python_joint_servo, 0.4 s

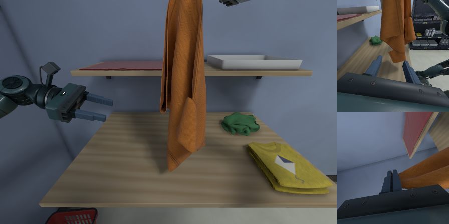R joints 133 44 -85 98 -76 36 -68, 474 -41 1332, 63 77 -10, -6 -8 -99, 3. L joints 71 65 -53 98 142 -66 -72, 468 187 1046, 10 -94 -31, -96 -1 -27, 57. Torso joints 266. Base. Head 0 28. Camera 121 0 1222, 88 0 -47, 0 -100 0
right.servo_j([2.317, 0.773, -1.477, 1.718, -1.332, 0.636, -1.180])
right.gripper.move(0.003)
left.servo_j([1.245, 1.133, -0.921, 1.704, 2.483, -1.160, -1.265])
left.gripper.move(0.057)
torso.move(0.266)
base.move(0.000, 0.000, 0.000)
head.move(-0.001, 0.487)

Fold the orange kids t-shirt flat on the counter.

right.servo_j([2.453, 0.730, -1.597, 1.728, -1.480, 0.691, -0.932])
left.servo_j([1.214, 1.203, -0.939, 1.822, 2.531, -0.975, -1.224])
head.move(-0.002, 0.490)
